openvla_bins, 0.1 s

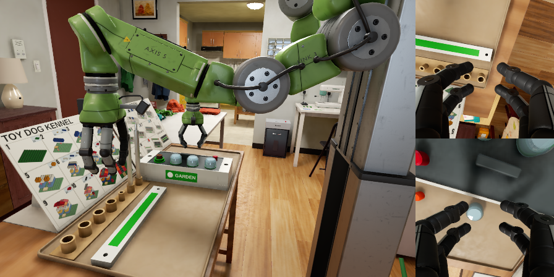R -69 24 1061, -4 96 28, -99 0 -12, 44, tips 18 -30 146, 18 30 146, -18 30 146, -18 -30 146. L -209 52 507, -3 96 28, -3 28 -96, 32, tips 19 24 147, 18 -24 147, -18 -24 147, -18 24 147. Base. Camera 453, 3 -96 -29

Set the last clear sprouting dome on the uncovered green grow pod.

132 135 139 128 121 125 89 128 128 128 128 128 128 128 128 128 128 128 128 128 128 128 128 128 128 65 128 128 128 128 128 128 128 128 128 128 128 128 128 128 128
